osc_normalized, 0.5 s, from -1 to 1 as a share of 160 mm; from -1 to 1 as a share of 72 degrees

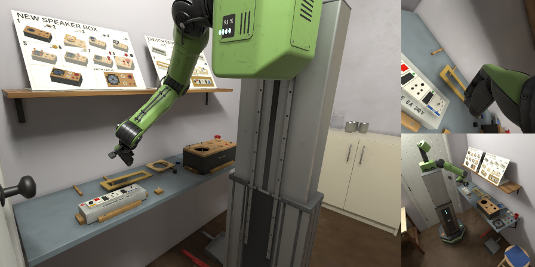R 114 -518 924, -39 -16 -91, 8 -99 14, 0, tips 20 44 89, 17 54 126, 6 43 80, -10 40 66. Base. Camera 466 256 1271, -68 -69 -25, -72 70 3

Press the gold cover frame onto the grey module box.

[0.000, 0.000, 0.000, 0.000, 0.000, 0.000, -1.00, -0.026, -0.304, 0.116, 0.039, 0.224, -0.028, 0.002, 0.371, 0.208, 0.000, 0.000, 0.000, 0.000, 0.000, 0.000]
